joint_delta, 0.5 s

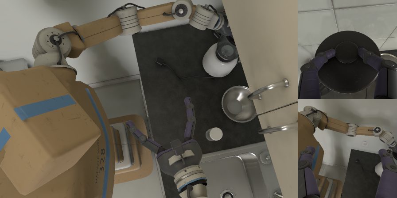R joints 117 38 -75 111 -31 37 -161, 288 12 702, -15 90 -41, 98 18 2, 126, tips 0 -74 146, 0 74 147. L joints 56 27 -29 63 -35 -41 145, 709 327 390, 84 -5 -54, -7 -100 -1, 43, tips 0 29 145, 0 -31 146. Torso joints 737. Camera 248 -67 1252, 4 21 -98, 98 -20 -1

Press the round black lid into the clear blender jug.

R500500500500500500500500 L487498493493523513487485t500461481i500556465
